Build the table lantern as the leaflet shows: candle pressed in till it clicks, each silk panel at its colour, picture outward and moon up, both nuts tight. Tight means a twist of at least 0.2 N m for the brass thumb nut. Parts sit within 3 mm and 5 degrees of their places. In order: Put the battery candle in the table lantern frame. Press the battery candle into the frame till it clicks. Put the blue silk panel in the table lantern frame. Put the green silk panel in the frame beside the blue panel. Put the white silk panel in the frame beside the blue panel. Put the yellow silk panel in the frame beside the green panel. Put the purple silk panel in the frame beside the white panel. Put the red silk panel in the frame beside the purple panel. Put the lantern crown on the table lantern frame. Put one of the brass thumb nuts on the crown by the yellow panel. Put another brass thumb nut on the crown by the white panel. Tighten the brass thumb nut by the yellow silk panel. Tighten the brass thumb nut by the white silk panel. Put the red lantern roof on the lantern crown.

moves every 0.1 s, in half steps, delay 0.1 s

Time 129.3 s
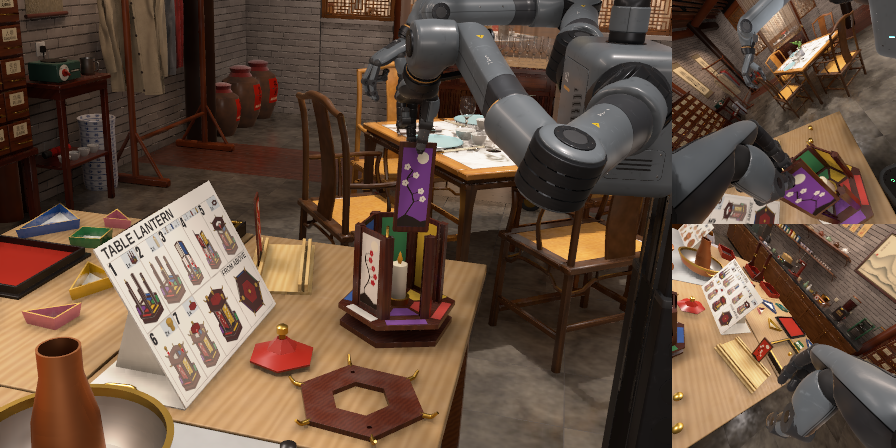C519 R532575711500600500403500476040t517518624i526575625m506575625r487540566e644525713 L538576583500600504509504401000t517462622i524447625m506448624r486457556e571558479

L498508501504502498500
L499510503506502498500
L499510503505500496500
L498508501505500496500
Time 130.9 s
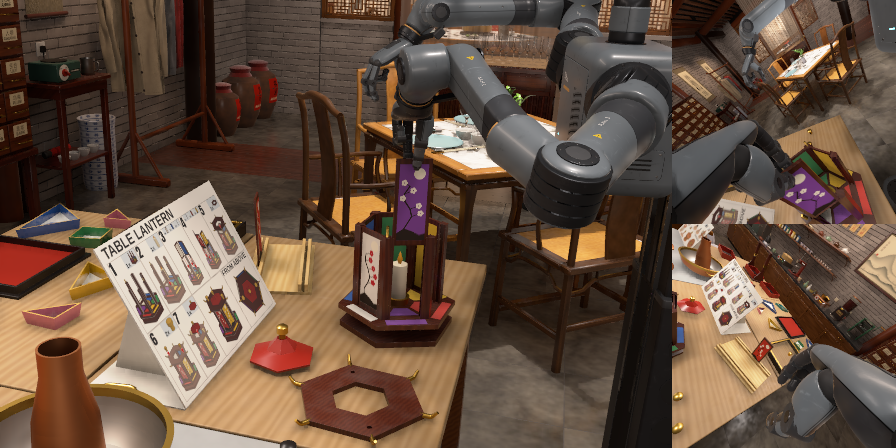C519 R532575710500600500403500476040t517518624i526575625m506575625r487540566e644525713 L537584584503599510508510401000t517462622i524447625m506448624r486457556e574563478

L502500499
hold
L500504500
L500520500
L500542500
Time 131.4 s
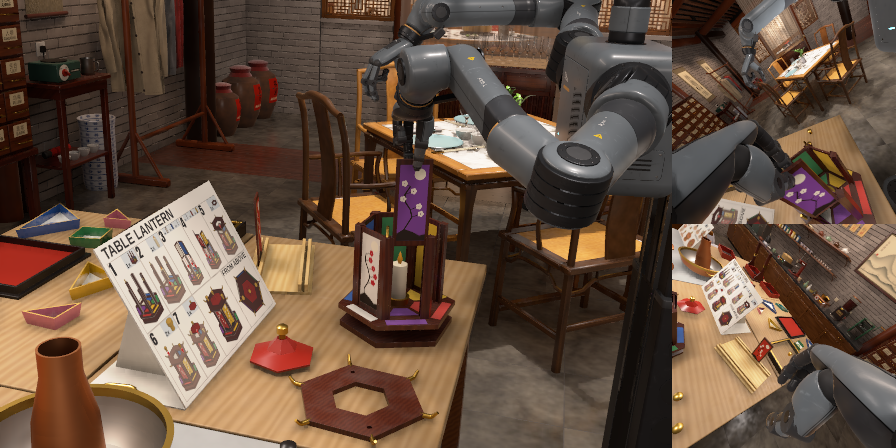C519 R532575710500600500403500476040t517518624i526575625m506575625r487540566e644525713 L538585584503599510508510401000t517462622i524447625m506448624r486457556e574564478

L500562500
L500576500
L502584499
L502584499
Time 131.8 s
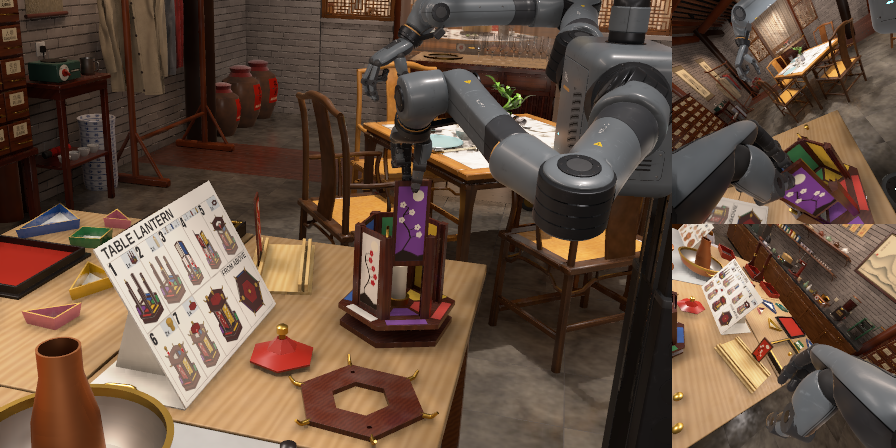C519 R532575710500600500403500476040t517518624i526575625m506575625r487540566e644525713 L537599584503599510508509401000t517462622i524447625m506448624r486457556e578569478

L500582500
L500580500
L500568500
L500554500
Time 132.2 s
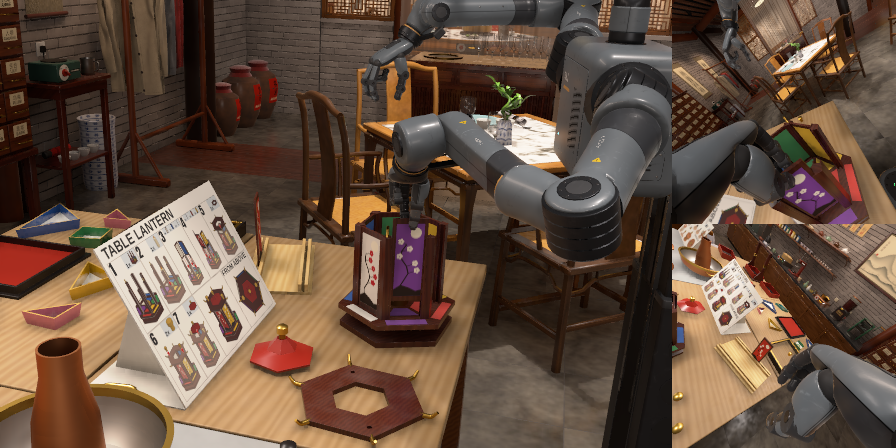C519 R532575710500600500403500476040t517518624i526575625m506575625r487540566e644525713 L538617584503599510508509401000t517462622i524447625m506448624r486457556e581576478

L502536499
L502520499
L500512500500500500500
hold
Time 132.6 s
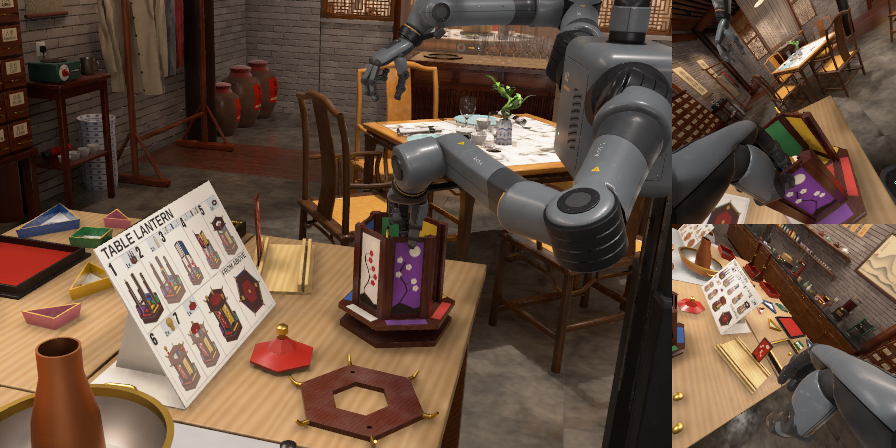C519 R533575710500600500403500476040t517518624i526575625m506575625r487540566e644525713 L538622584502599510508510401000t517462622i524448625m506448624r486457556e582578479

hold
hold
L500510500t503482493i499512495m500508496
Lt500499500i500501500m500501500
L500508500t500501500i500499500m500499500
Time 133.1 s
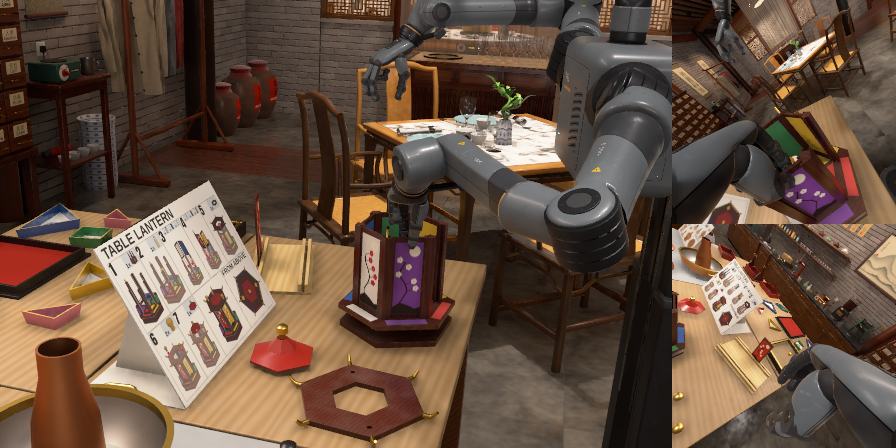C519 R533575710500600500403500476040t517518624i526575625m506575625r487540566e644525713 L538622585502599510508510401000t517464623i524447625m506447624r486457556e582578479

L499502498t500501500i500498500m500498500
L499482498498500501500t500501499i500498499m500498499
L500460500494500502500t500502500i500498500m500498500
L501432502490500502500t500508500i501489500m500491500r500502504
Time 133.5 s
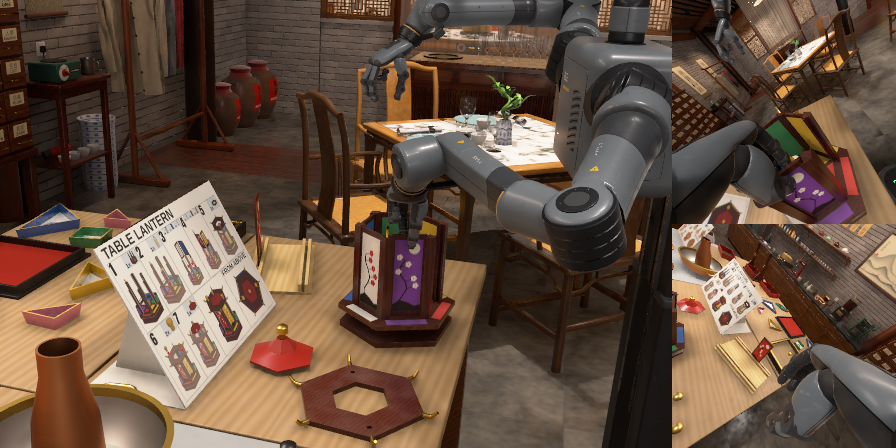C519 R532575710500600500403500476040t517518624i526575625m506575625r487540566e644525713 L537619584502600508508508401005t517466623i524444625m506445624r486457556e580576479

L502412504488500503500t500512501i501486500m500487501r500503506
L501422502488500503500t500508501r500502507
L500448500492500501500t500503500m500494500r500501506
L500474500i500499500r500500504
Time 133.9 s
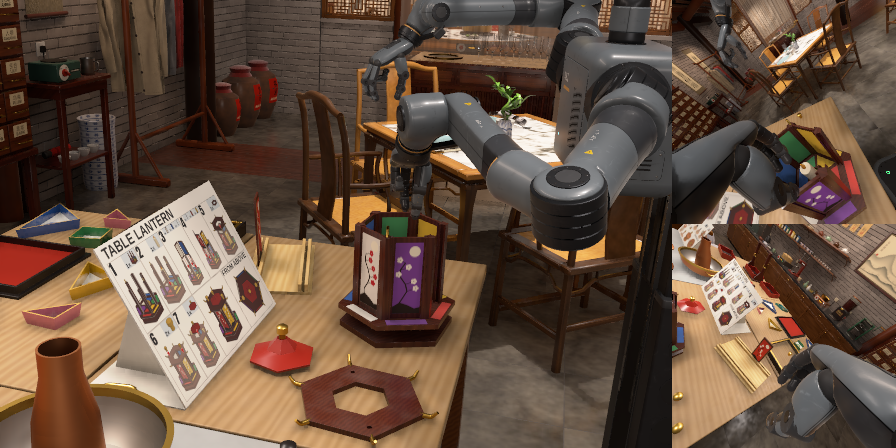C519 R532575711500600500403500476040t517518624i526575625m506575625r487540566e644525713 L538604585500600500508500400028t517476624i526431625m506432625r487460564e575570480

hold
L502500499500500500500r500500501
Lr500500501
B501500501
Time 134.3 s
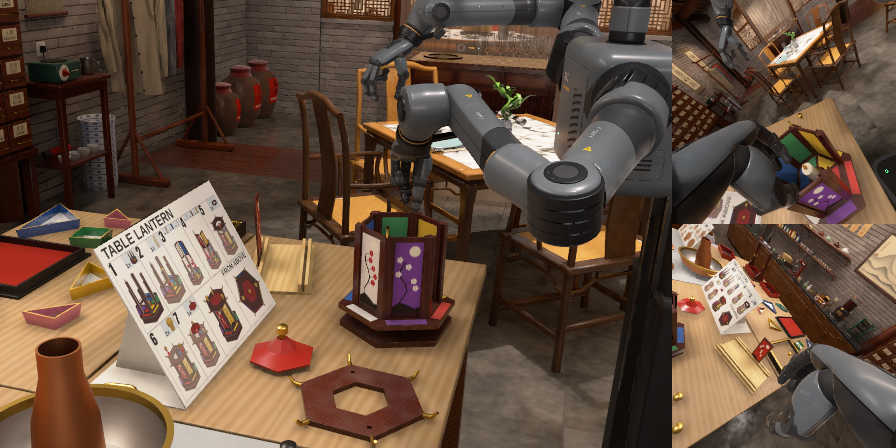C519 R532575710500600500403500476040t517518624i526575625m506575625r487540566e644525713 L538603584500600500508500400028t517475623i526431625m506431624r487460566e574570480

B510500510
B525501526
R490502498 B538501540
R478506494 B543502543
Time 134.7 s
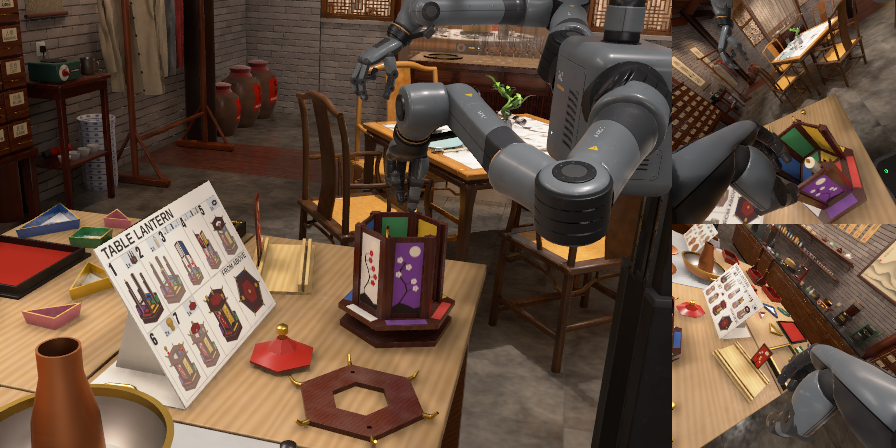C519 R517574703499600500405499469040t517518624i526575625m506575625r487540566e626525714 L531602578499600500515500401028t517475623i526431625m506431624r487460567e573570476

L485506496 B540501539
B528501527
hold
R529492507 L524492505
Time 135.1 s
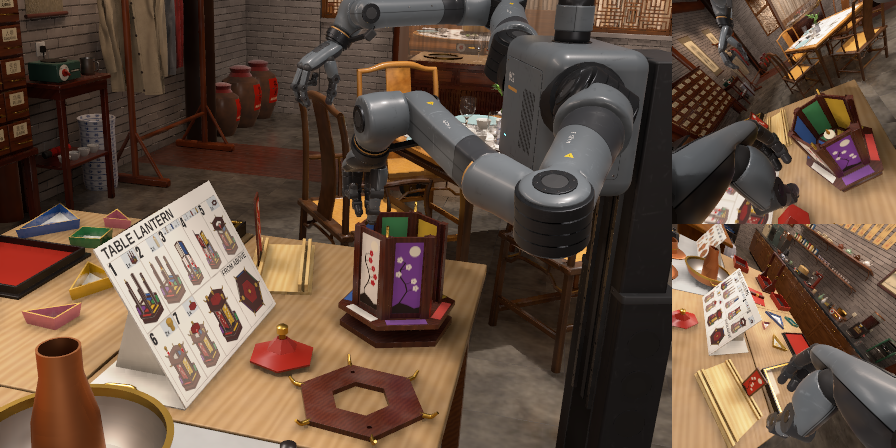C519 R489576692502600500408502461040t517518624i526575625m506575625r487540566e603525713 L515604568502600500524500403028t517475623i526431625m506431624r487460567e571570471

hold
R519494505
hold
hold
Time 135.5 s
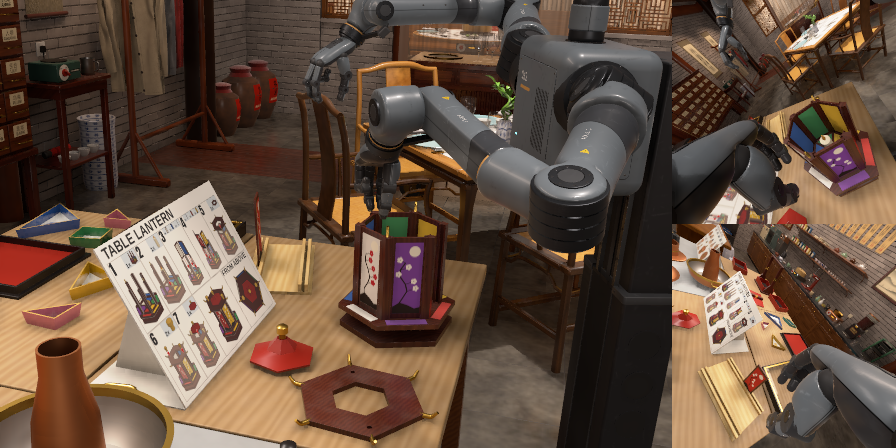C519 R497574694499600500407499462040t517518624i526575625m506575625r487540566e605525713 L521602570499600500523500403028t517475623i526431625m506431624r487460567e570570472

hold
hold
hold
hold
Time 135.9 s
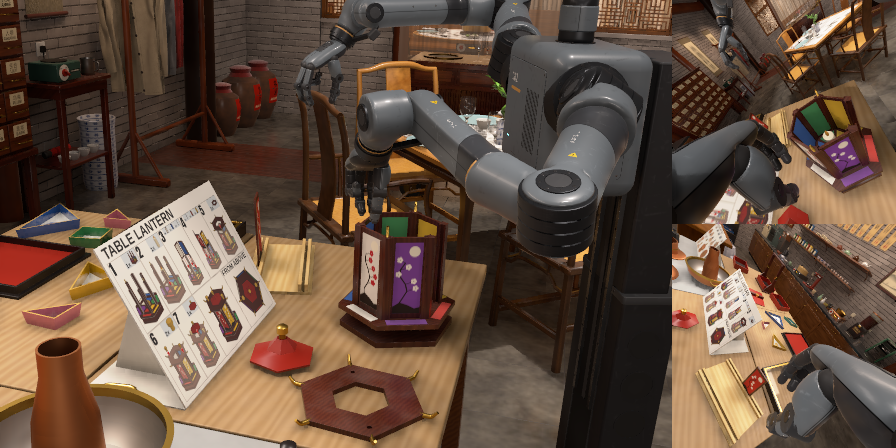C519 R494575693500600500408500462040t517518624i526575625m506575625r487540566e604525713 L518603569500600500523500403028t517475623i526431625m506431624r487460567e571570472

R489500494500504500500t500505500i500496500m500496500 L495490483500494500500t500505500i500496500m500495500
R468506486500506500500t500506500i500495500m500495500 L480482459500488500500t500506500i501494500m500494500
R448516475500512500500i500495500m500495500 L469466428500478500500
R438530468500518500500t500509498i500496499m500496499 L467450403500470500500
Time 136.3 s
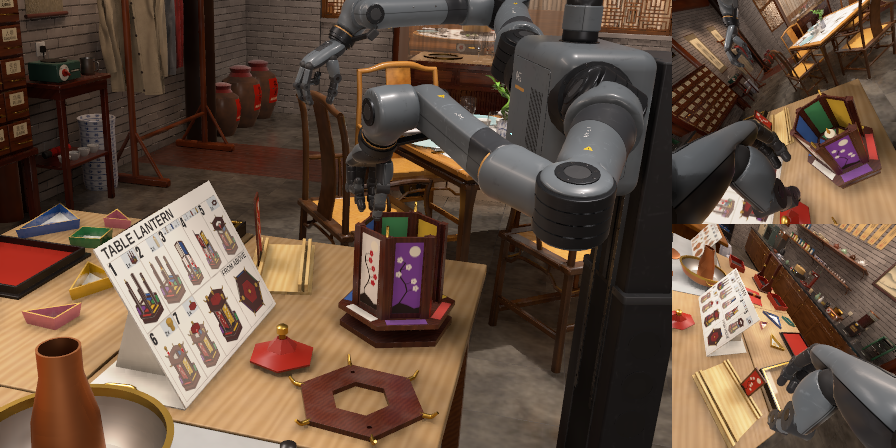C519 R488576691500600500406500466031t517523624i526570625m506571625r487540566e599524713 L515599561500600500532500405038t517480623i526426625m506426624r487460567e576565468

R435554465500520500500t500501500i500499500m500499500 L470440391499466498500
R430578465501522502500t500507499i500496500m500496499 L471438388499466498500
R426594465501522502500t500497500i500501500m500501500 L471438388500464500500
R424602465501520502500t500497500i500501500m500501500 L471440388498464501500
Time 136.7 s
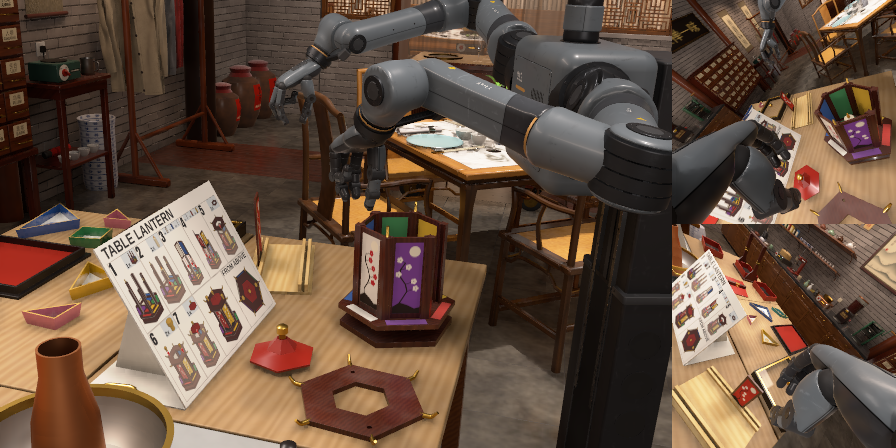C519 R473591683501600500402501482022t517528623i525567624m506567624r487540566e581525712 L509585537500600501556501417039t517481623i526425625m506425624r487460567e592549462

R426600465501520502500t500496501 L476446388497464499500e555462496
R433600466502520504500 L479452387499464498500
R451596473502516504500 L483468385500464500500
R471592482499510503500 L487486384498464501500
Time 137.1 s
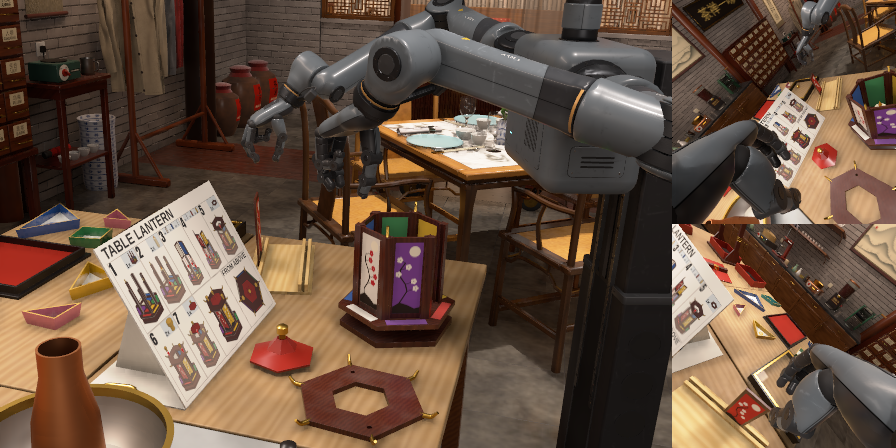C519 R459612677501600500400501495028t517524624i526569624m506569624r487540566e563532708 L505575513499600501576501434039t517481623i526425625m506425624r487460567e602547461

R485570491e468528488 L492496386497464499500
R495546498 L493498389497464499500
R501520502 L496500391497464499500
L500500395497466499500e520516502
